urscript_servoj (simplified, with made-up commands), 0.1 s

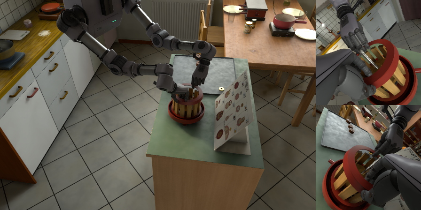R joints 42 -14 64 28 -91 -70, 617 -29 973, 6 7 -100, 15 99 8, 15, tips 15 31 124, 22 61 125, 5 62 125, -13 72 121, -30 58 110. L joints 48 -2 55 41 -94 -76, 634 130 973, 1 -10 -100, -11 99 -10, 6, tips 14 -31 124, 22 -59 126, 5 -45 63, -12 -43 56, -28 -40 51. Torso joints 784. Base. Camera 1196 -955 1929, -46 58 -67, 80 60 -3
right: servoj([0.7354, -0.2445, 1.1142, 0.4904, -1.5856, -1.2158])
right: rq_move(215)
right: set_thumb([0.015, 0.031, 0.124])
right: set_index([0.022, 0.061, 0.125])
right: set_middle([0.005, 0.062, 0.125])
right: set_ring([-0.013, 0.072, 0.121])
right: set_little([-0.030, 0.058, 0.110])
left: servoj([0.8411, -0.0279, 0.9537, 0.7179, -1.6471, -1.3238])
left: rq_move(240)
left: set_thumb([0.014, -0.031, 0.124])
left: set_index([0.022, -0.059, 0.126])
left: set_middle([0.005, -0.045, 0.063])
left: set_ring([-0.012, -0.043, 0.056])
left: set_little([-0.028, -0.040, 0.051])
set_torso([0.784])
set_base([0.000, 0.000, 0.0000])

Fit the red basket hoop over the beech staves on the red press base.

right: servoj([0.7356, -0.2408, 1.1026, 0.4963, -1.5730, -1.2202])
right: rq_move(255)
right: set_thumb([0.018, 0.050, 0.118])
right: set_index([0.021, 0.052, 0.122])
right: set_middle([0.005, 0.057, 0.122])
right: set_ring([-0.013, 0.069, 0.121])
left: servoj([0.8472, -0.0237, 0.9279, 0.7315, -1.6347, -1.3344])
left: rq_move(255)
left: set_thumb([0.019, -0.054, 0.117])
left: set_index([0.020, -0.038, 0.116])
left: set_middle([0.005, -0.044, 0.064])
